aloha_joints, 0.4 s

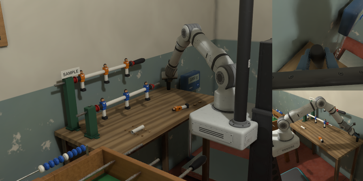R joints 24 59 83 -131 21 -36, 762 -373 76, 59 -56 -58, -68 -73 0, 32. Torso joints 526. Base. Camera -644 1293 692, 69 -65 -30, -70 -71 -5
[0.411, 1.024, 1.444, -2.283, 0.374, -0.623, 0.29, 0.526, 0.000, 0.000, 0.000]

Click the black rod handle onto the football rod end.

[0.416, 0.961, 1.479, -2.215, 0.309, -0.680, 0.20, 0.526, 0.000, 0.000, 0.000]
